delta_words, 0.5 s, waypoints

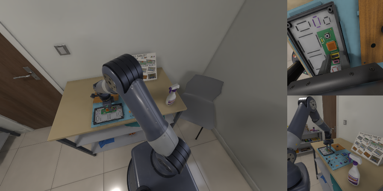R -248 642 404, 0 100 0, -24 0 97, 25. Base. Camera 675, 0 77 63, 100 0 0

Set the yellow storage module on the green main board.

R right 2 down 16 near 2 tipaway 0 close 10
